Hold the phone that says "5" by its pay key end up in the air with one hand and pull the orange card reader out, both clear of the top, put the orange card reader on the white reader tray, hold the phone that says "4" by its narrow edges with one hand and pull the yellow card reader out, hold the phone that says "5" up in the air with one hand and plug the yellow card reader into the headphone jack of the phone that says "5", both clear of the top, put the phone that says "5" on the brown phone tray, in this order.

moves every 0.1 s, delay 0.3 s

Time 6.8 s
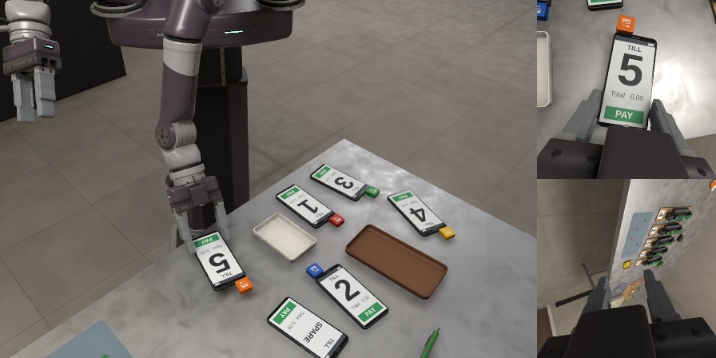C540 R402610422511577437585460465047e404504489 L473669407525580445410499457067e470560463

R540518499514503493500 L522495515500518500500
R539518499514503493500 L521495515500518500500
R540518499514504493500 L521496516500518500500
R539517500514504493500 L521496516500517500500
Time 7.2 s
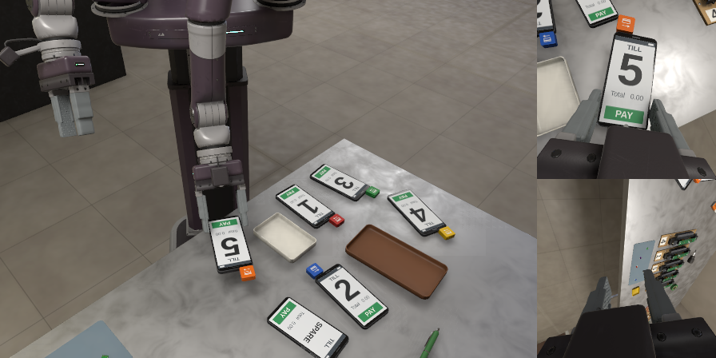C540 R419619421515588454579461452047e411506478 L482665413510579440402500483067e480552461

R538517500514503493500 L521495515500517500500
R539517500514503492500 L521495515500518500500
R539517500514503492500 L521495517500518500500
R539516500514504493500 L522494517499518500500
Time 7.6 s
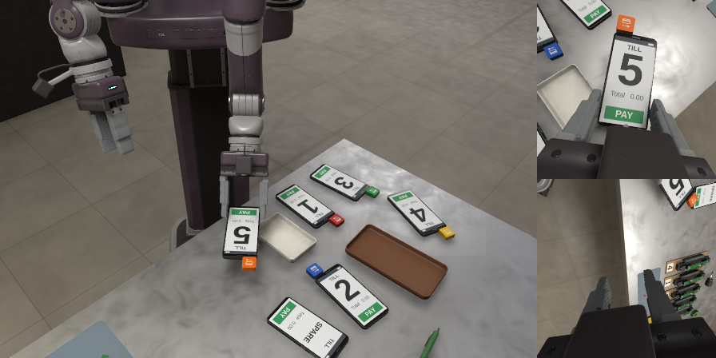C540 R436627421522594474573466440047e419510466 L491664420494580440401500510067e494549458

R539516499514504493500 L522495516499518500500
R539516499514504493500 L522495516499518500500
R538516500515504492500 L522495516499518500500
R538515500515503492500 L522495516500518500500
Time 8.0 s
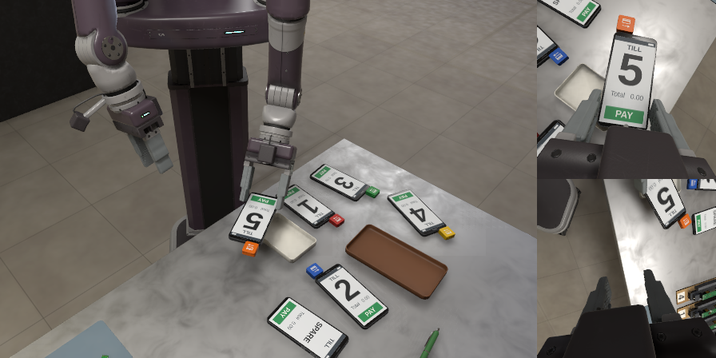C540 R454635421530595493566474429047e428520459 L499662427477580444407499538067e513547458

R538515499514503492500 L522495517500518499500
R539515499514504492500 L522495517499518499500
R538515498514504492500 L522496516499518500500
R534513499512504493500 L521496515500517500500
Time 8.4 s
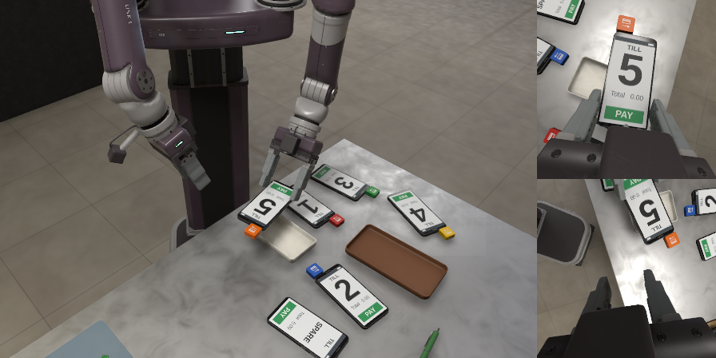C540 R471643420539591513560486421047e435534452 L509660435462580453422499562067e531545462

R528510499511503493500 L518496514500515500500
R522507499508502494500 L514496511499511499500
R515505500506502496500 L510498507499507499500
R507502500503502497500 L505498503500504500500
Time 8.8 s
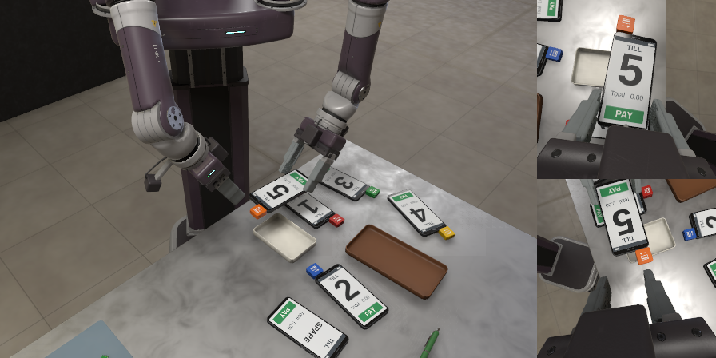C540 R486649420547583529555497417047e441551448 L517659442451579464440499580067e543544467

hold
L499499501
L499499501499500500500
hold
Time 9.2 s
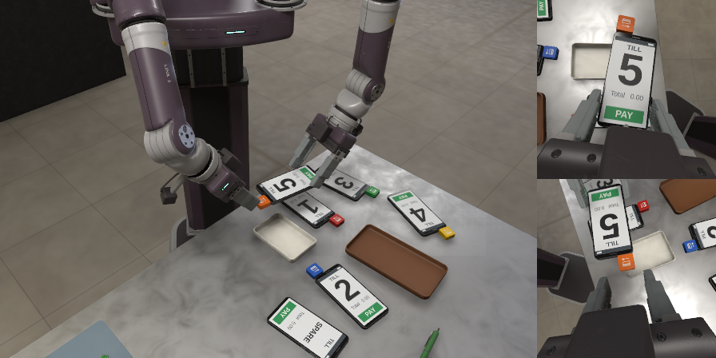C540 R491651420550580532554500416047e442557448 L520658444448579468446499584067e546544469

hold
hold
hold
L498498501
R497499500 L497498501
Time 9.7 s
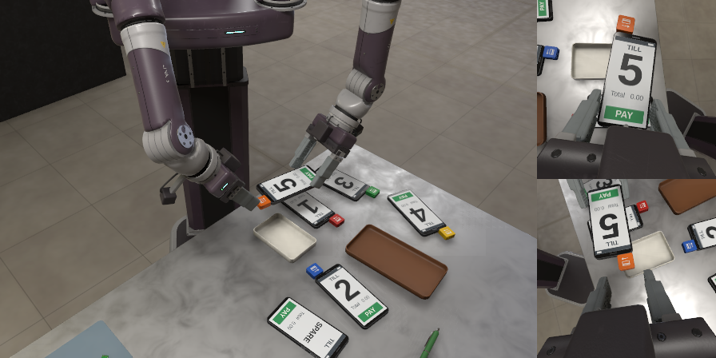C540 R491651420551580532554500416047e442557448 L520658444449579467446500584067e546544469

hold
hold
hold
R507502506
R514507511500499500500
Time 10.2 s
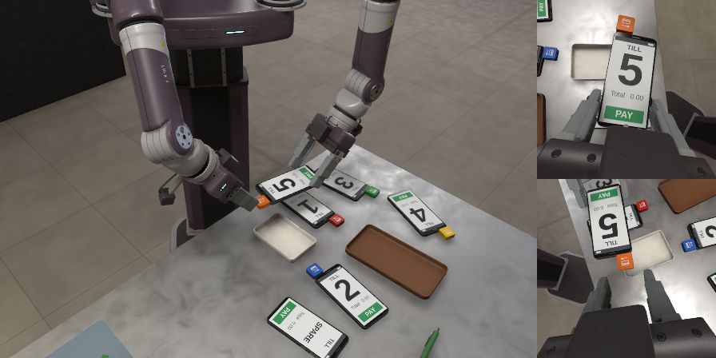C540 R490651419551580532554500416047e442557447 L520658444449579467446500584067e546544469

R517511513
R517512512
R513511510
R506507506
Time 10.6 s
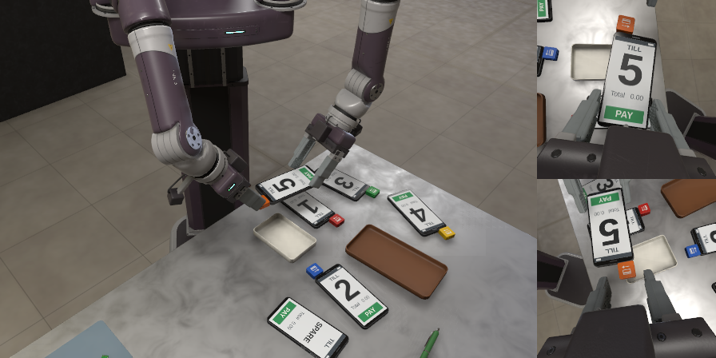C540 R496654423550580533554500416047e445559449 L520658444449579467446500584067e546544469

R502503503
R500500502500500500500
R499499501
R498499501500500500467
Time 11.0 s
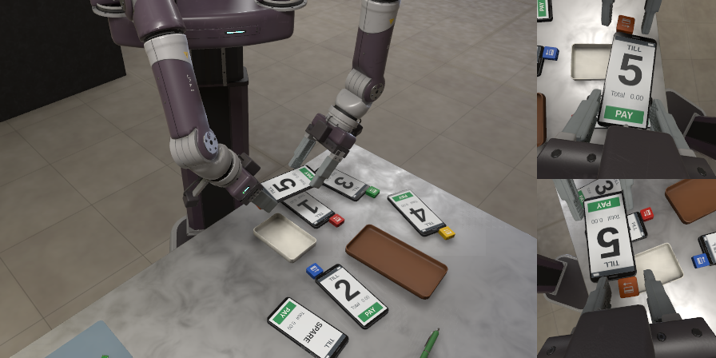C540 R500658425550580533554500416047e448562450 L520658444449579467446500584067e546544469

R498499501
hold
hold
hold
hold
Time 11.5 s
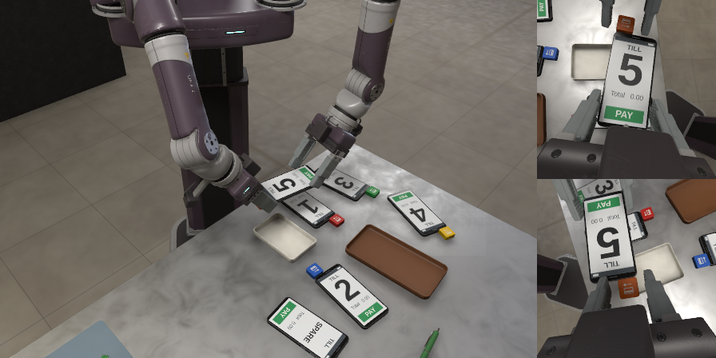C540 R500658425550580533554500416047e448562450 L520658444449579467446500584067e546544469

hold
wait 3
R496499499
R492499497
R489499495
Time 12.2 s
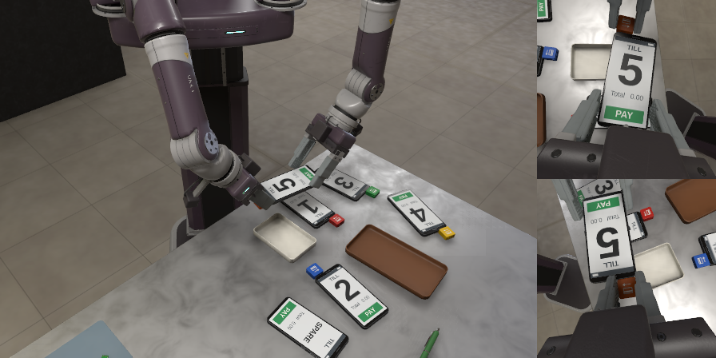C540 R500658425550580533554500416025e448562450 L520658444448579467446500584067e546544469

R487499494 L500498502
R484498492
R483498491
R484499491
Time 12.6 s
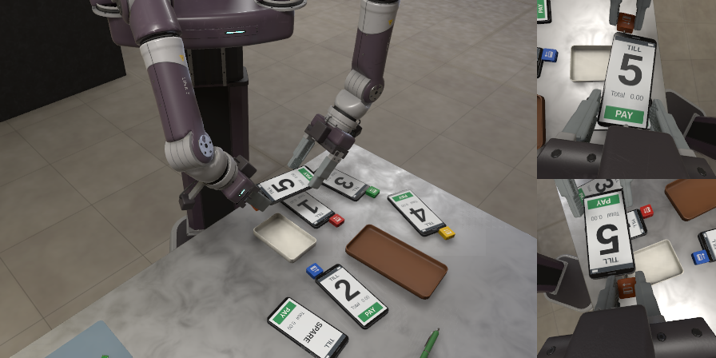C540 R496658423550580533554500416025e446563449 L520658443448579467446500584067e546544469

R485499493
R491499496 L499499501
hold
hold
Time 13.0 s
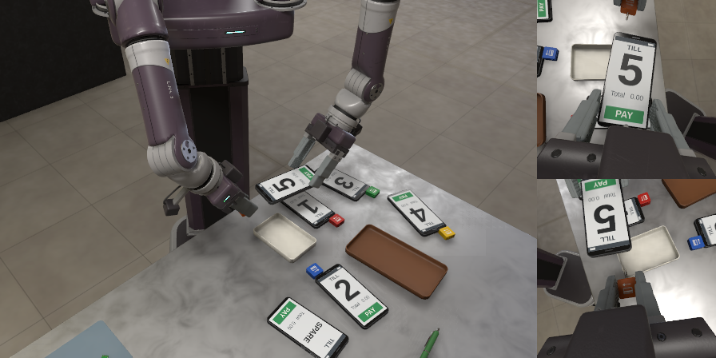C540 R490658419550580533554500416025e441564447 L520658444449579467446500584067e546544469

hold
hold
R494500497500503500500 L492500495500497500500
R488502491500507500500 L485503489500493500500
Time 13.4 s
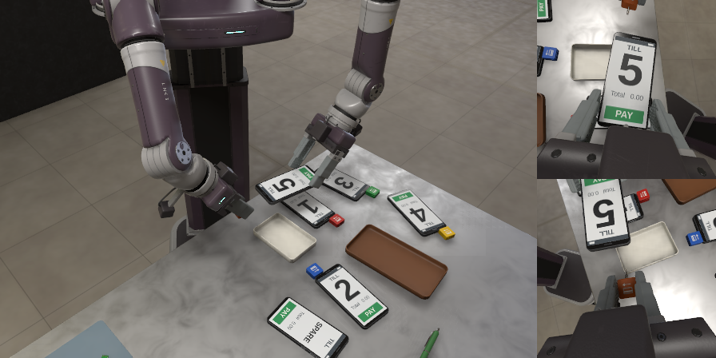C540 R489658419550580533554500416025e441564447 L520658444449579467446500584067e546544469

R482505485500511500500 L476505482499488500500
R477506481500515500500 L470506476499485500500
R474507478499517499500 L467507473499483500500
R473508477499518499500 L466507472499482500500
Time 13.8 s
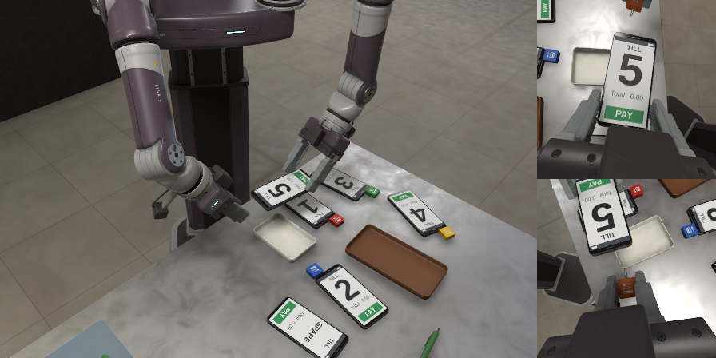C540 R485659414553580528546501411025e438565445 L514660438452579462437500578067e539545465

R473508477500518500500 L466508472499482500500
R473507476500518500500 L465508472499482501500
R473507476499518500500 L465507472499481501500
R473508476499518500500 L466508472500481500500
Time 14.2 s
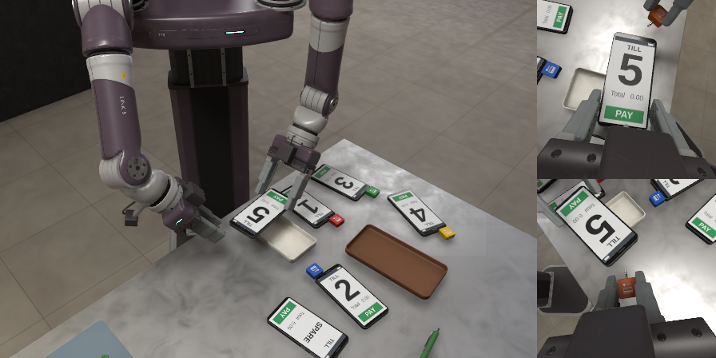C540 R474663404559579513521501402025e429567443 L500664425465579450419500558067e520549458

R475507479499517500500 L469512475500483500500
R479506482500515500500 L473516479499486500500
R484504486500511501500 L483518487498491500500
R489502491499507501500 L493519496499496501500
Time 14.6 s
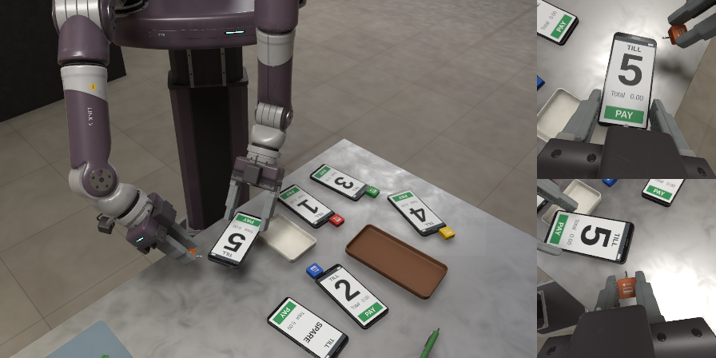C540 R462667392561579496494500400025e421571442 L486670413480580443406500534067e499555456

R496501497499504500500 L499517500
L501513501500500500516
L501506502
L500501502
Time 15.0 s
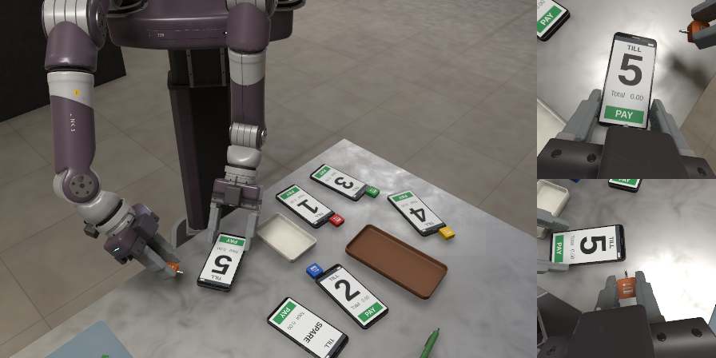C540 R457668387560579489482500402025e418573442 L481678409484579441403500525067e492565456

hold
hold
hold
R500498501
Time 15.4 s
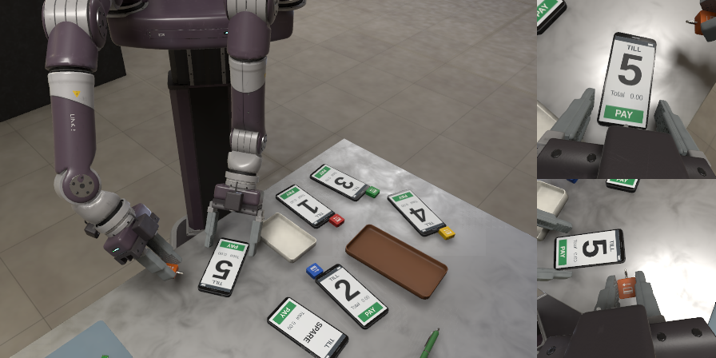C540 R457669387560579488481500402025e418573442 L481680409484579441403500525083e492566456

L501499501
L502499501
L502499501
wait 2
R507499505500498500500 L500489501
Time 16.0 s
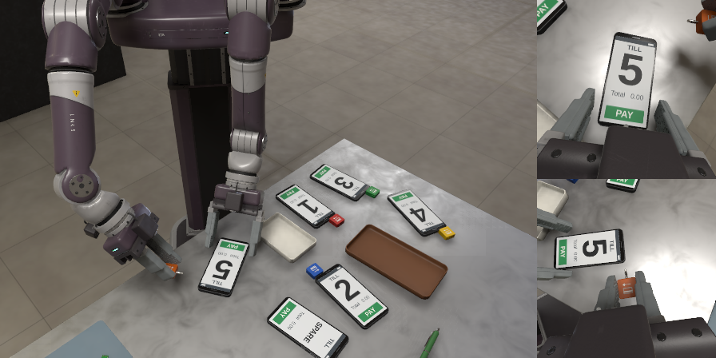C540 R457668387560579489481500402025e418572442 L482680409484579441403500525083e493566456

R514499509500497500500 L502478502
R520499512500496500500 L513471505500498500500
R523499515500494500500 L526471510500495500500
R529498518500493500500 L539481515500492500500
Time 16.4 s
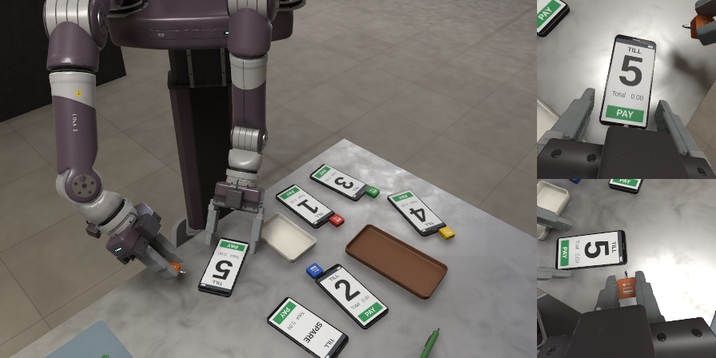C540 R460668389560579490484500401025e420572442 L482676409484579441403500525083e493562456

R533498519500492500500 L549494519500491500500
R535499520500492500500 L553500520500490500500
R535499521500492500500 L553501521501490500500
R534499521500492500500 L552501522501490500500
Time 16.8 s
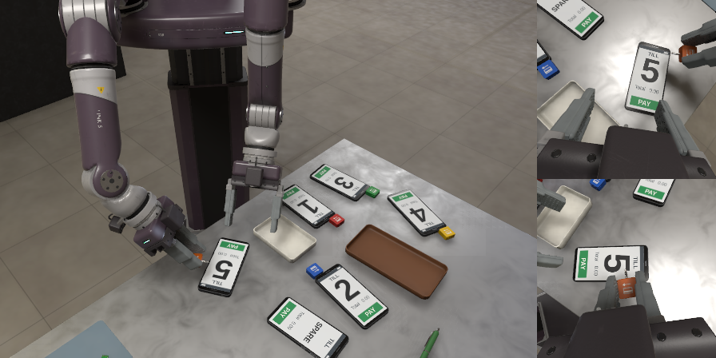C540 R472668396561579496494500400025e428570443 L498668415490579440401500516083e503553457

R534499520500492500500 L552500521500489500500
R534499520500492500500 L553500521500489499500
R533499521500492500500 L552500521501490499500
R533499521500492499500 L552501522501490500500
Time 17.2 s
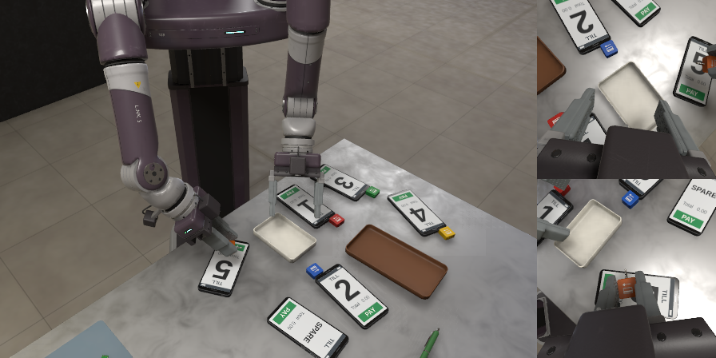C540 R488669405560580504506500400025e438570446 L521668425499580439400499500083e521553459

R531499519500492499500 L552500521501489500500
R526499515500494500500 L552500521501489499500
R520499513500495500500 L552500521500489499500
R515499511500496499500e505504504 L551500521500490499500e539501520
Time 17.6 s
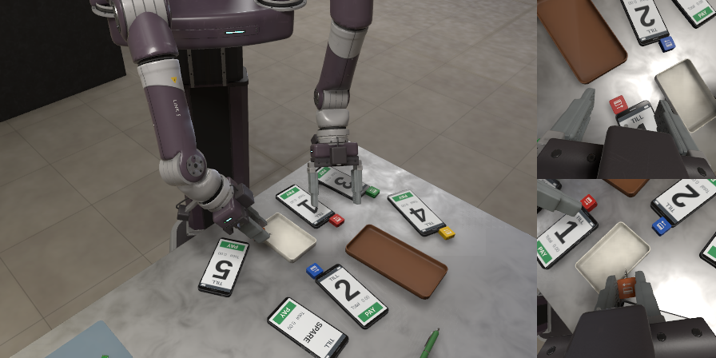C540 R502669414559580511519500402025e447571449 L543669434508580441401499485083e540553465

R511498508500497499500 L551499522501490499500
R505498504 L547500521501490500500
R501499502 L542499517501491500500
L531499514501493499500
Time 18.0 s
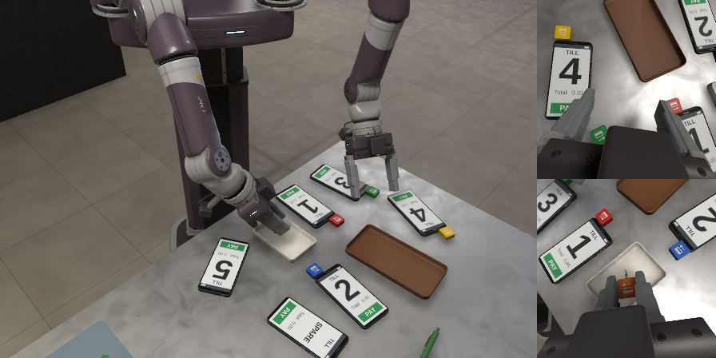C540 R510669419559580515525500403025e452573452 L567669444517581443405499470083e558553475

L521499509500495499500
R498499501 L510499505
hold
hold
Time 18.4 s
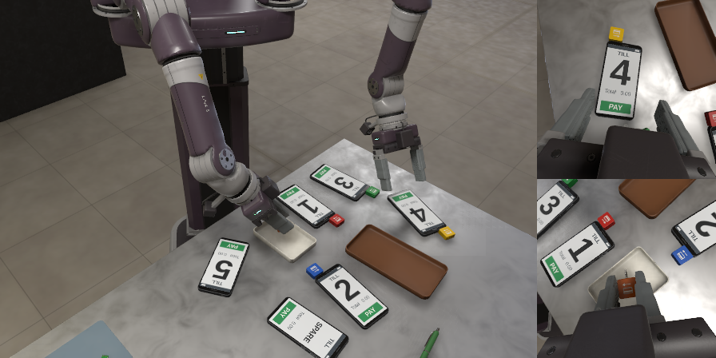C540 R511669419559580515525500403025e452573452 L581669450523581446408499460083e566553483

hold
hold
hold
L497498500
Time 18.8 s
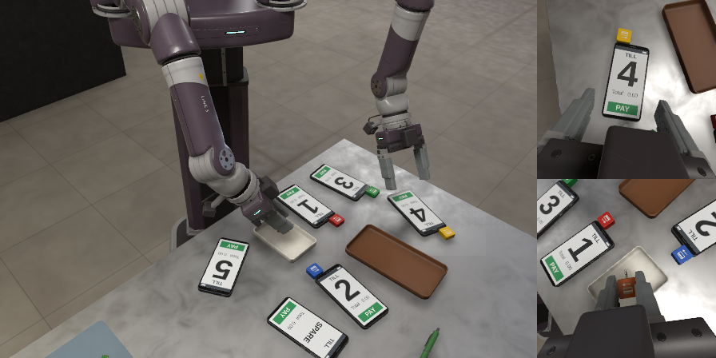C540 R511669419559580515525500403025e452573452 L582669450523581446408500460083e566553484

hold
hold
hold
R500506503501499500500
R502513505
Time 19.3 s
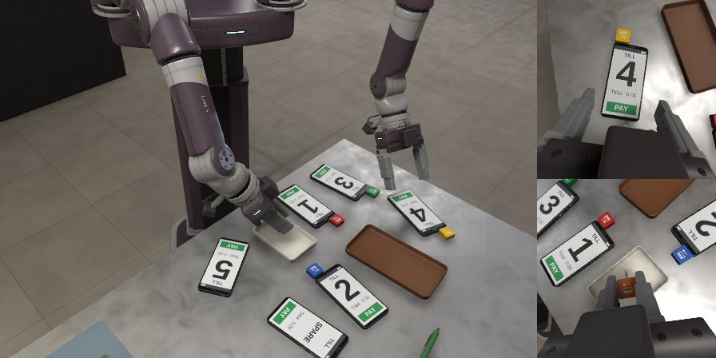C540 R511669419559580515525500403025e452573452 L581669450523581446408500460083e566553483

R502517504
R501517503
R499514502
R498509501499500500510
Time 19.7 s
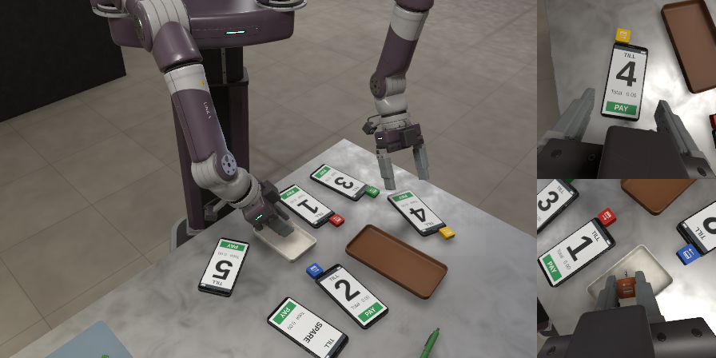C540 R512674420558580517526501403025e452579453 L582669450523581446408500460083e566553483

R498504501499500500509
hold
hold
R499499501
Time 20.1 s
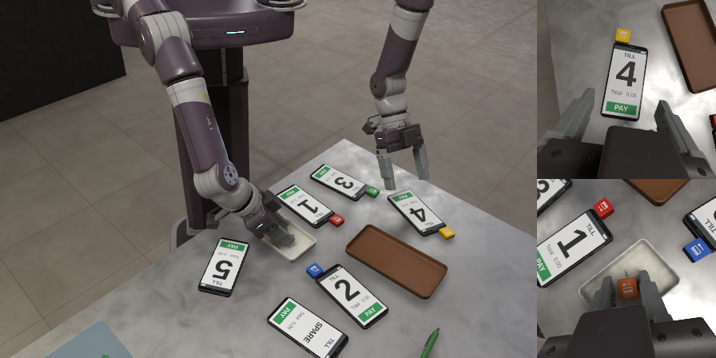C540 R512679420558580516526501403034e452585454 L581669450523581446408500460083e566553483

hold
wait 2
R499491501 L499499501501500500500
R500483502
R502473505500497500500 L500498501
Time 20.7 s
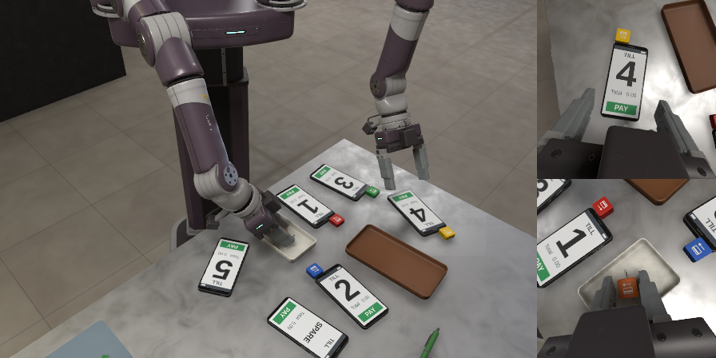C540 R512679420558580516526501403034e452585454 L581669450523581446408500460083e566553483

R503467507501494500500
R505470510501491500500 L499498501
R507477513500490499512
R506485511500492499500
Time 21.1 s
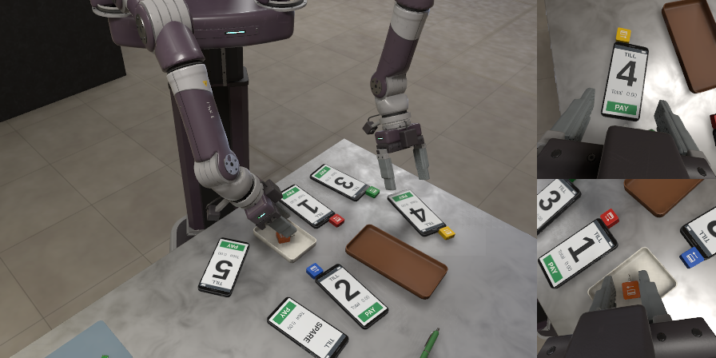C540 R513669422558580519530501405034e453574453 L582669450523581447408500460083e566553483

R503492507500494500500
R501495504
hold
hold
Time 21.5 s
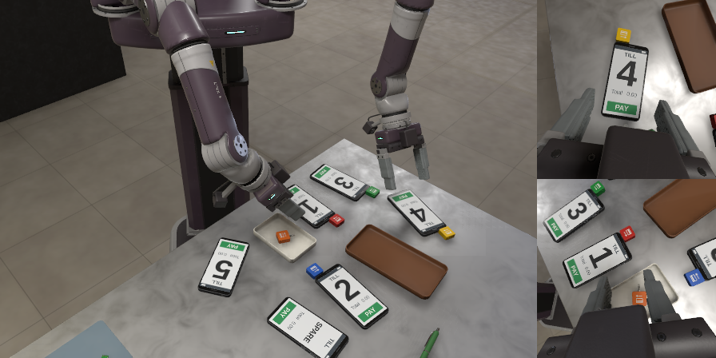C540 R515662426555579525541501409046e455569453 L582669450523581447408500460083e566553483

hold
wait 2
L501506499
L502514497
L502519497
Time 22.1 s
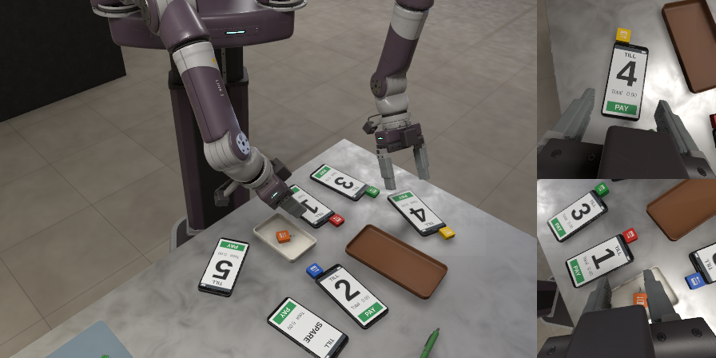C540 R515662426555579526542501409046e455569454 L582669450523581447408500460083e566553483

L501520497
L500516499
L500510500
hold
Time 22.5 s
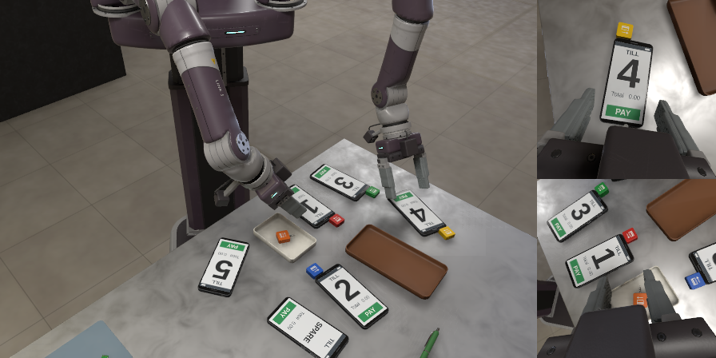C540 R516662426555579526542501409046e455569454 L583677449523581447408500460083e566561482

L499500501
L499499501501501499472
hold
L499499501500500500500
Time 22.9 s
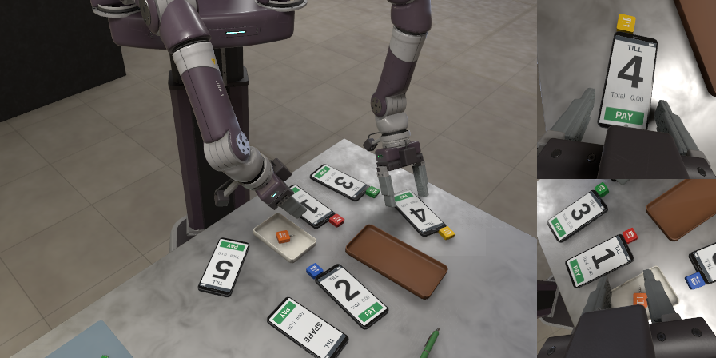C540 R515662426555579526542501409046e455569454 L583680448523581447408500460083e566564482

L499499501
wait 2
R501497503500498500500 L499488501
R502495505500496500500 L498477501500501500500
R503493508500494499500 L493469503499505500500
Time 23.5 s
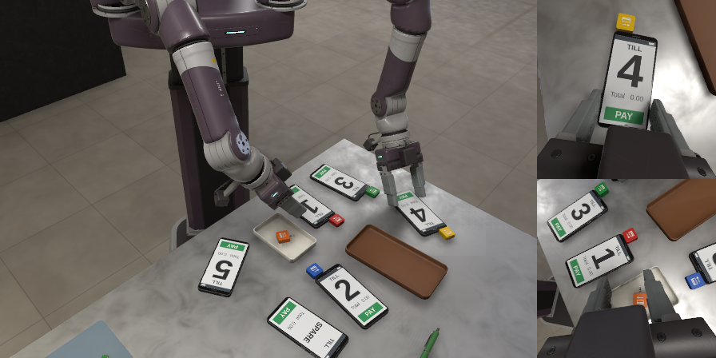C540 R515662426555579526542501409046e455569454 L583680448523582447408501460067e566564482

R504492509500493499500 L487466507499510500500
R505491511500492500500 L482475510500515500500
R507490513500490500500 L479487511500518500500
R507489513500489499500 L478493511499519500500
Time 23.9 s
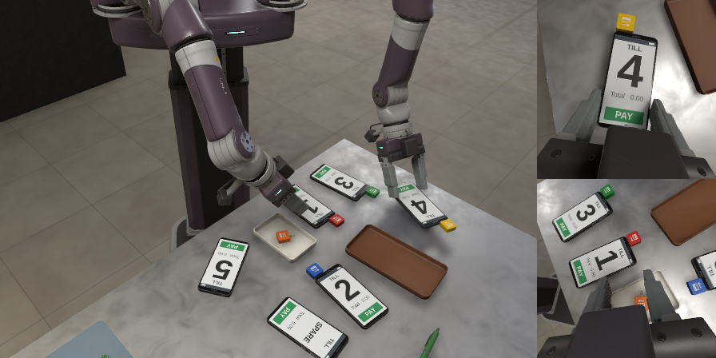C540 R517660428554579530548501412046e457569454 L581670449520582446406501465067e566552484

R507489513500489499500 L477494512499519500500
R507490513500490500500 L478493512499519500500
R506490512500491500500 L477493513499519500500
R504492510500492499500 L477493513499519500500
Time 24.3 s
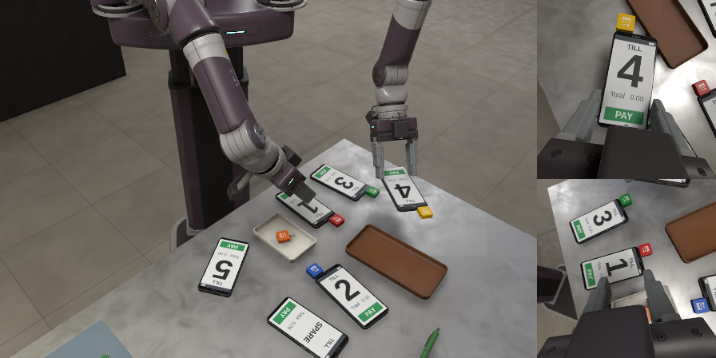C540 R520656433549579537561500421046e459569456 L572665454505582443400501492067e568548488

R503494508500494499500 L477493513500519501500
R502495507501495500500 L477493514500519501500
R502495505500496500500 L477493514499519500500
L476493514499519500500
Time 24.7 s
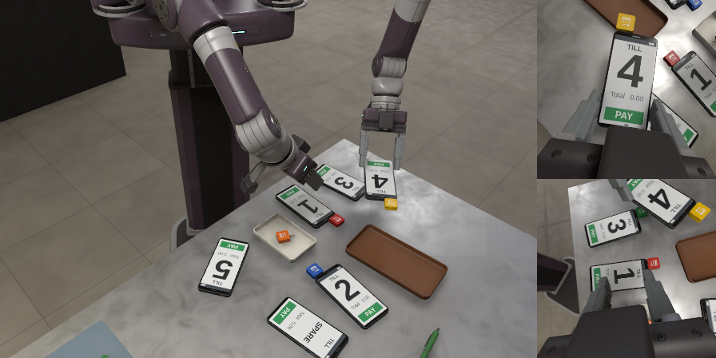C540 R523653437544579543571500429046e462569458 L563663459489581443402501521067e570546492

R499498502 L477493514500519500500
L479494513500518500500
L481494512499516500500
L485495509499512500500
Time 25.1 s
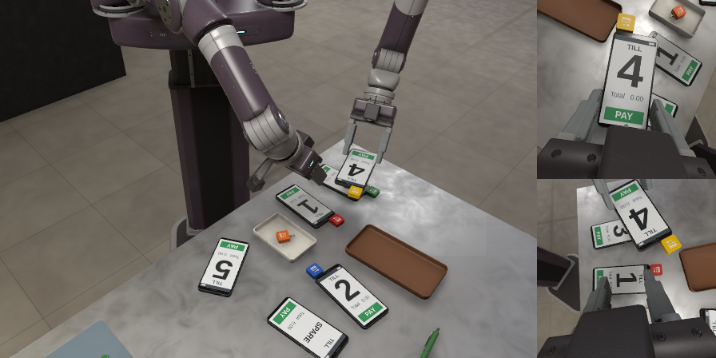C540 R524651439541579545574500432046e462570458 L553660465473581449412501548067e570543493

L490497507500508501500
L494498504500504501500
hold
hold
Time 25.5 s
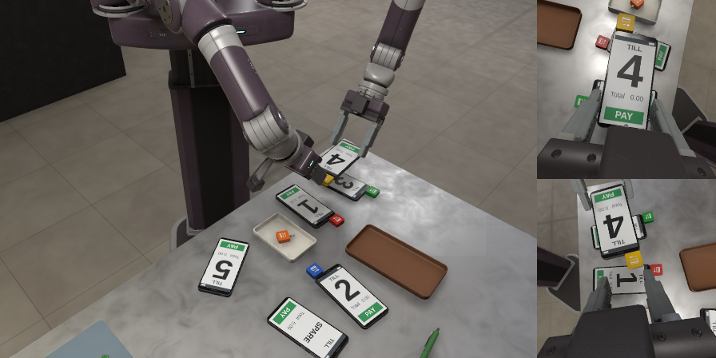C540 R524651439542579545574500432046e462570458 L546658469463581456424501565067e570542493

hold
R504502508500499500500
R510506514
R513510516500499501500
R512512515
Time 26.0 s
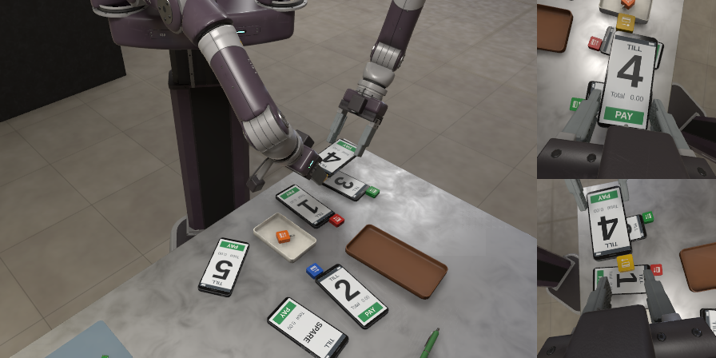C540 R524651439541579545574500432046e463570459 L545658469461581456426500567067e570542493

R509510511
R504507507
R500503504
R499500502
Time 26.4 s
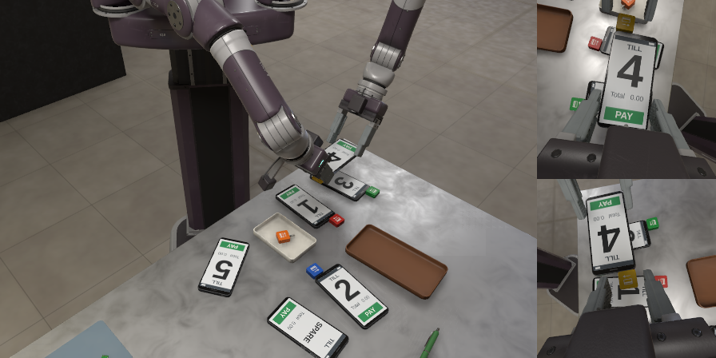C540 R530656445540579546575501434046e467576462 L545658469461581456426500567067e570542493

hold
R499499501500500500468
hold
hold
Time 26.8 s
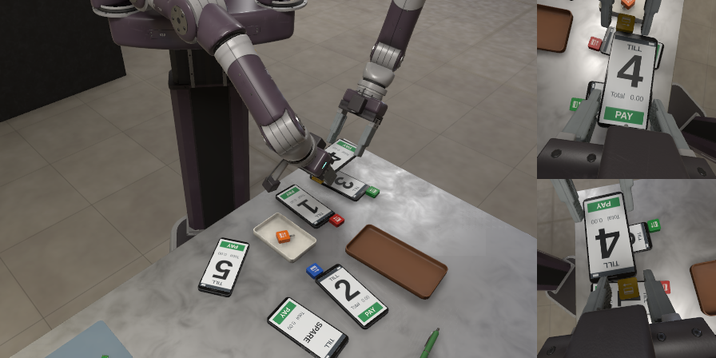C540 R531658446540579546575501434046e467576463 L545658469461581456426500567067e570542493

hold
hold
hold
R496498499
